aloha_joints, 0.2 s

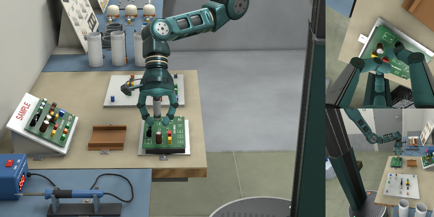R joints -46 19 70 34 -66 120, 355 359 76, 0 0 -100, 15 -99 0, 22, tips 0 15 129, 19 11 152, -18 11 152. Torso joints 832. Base. Camera 115 1656 749, 15 -89 -43, -99 -16 -2
[-0.794, 0.336, 1.219, 0.591, -1.160, 2.088, 0.15, 0.000, 0.015, 0.129, 0.019, 0.011, 0.152, -0.018, 0.011, 0.152, 0.832, 0.000, 0.000, 0.000]

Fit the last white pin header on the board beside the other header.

[-0.793, 0.333, 1.224, 0.591, -1.164, 2.088, 0.18, 0.000, 0.022, 0.121, 0.019, 0.011, 0.152, -0.018, 0.010, 0.153, 0.832, 0.000, 0.000, 0.000]
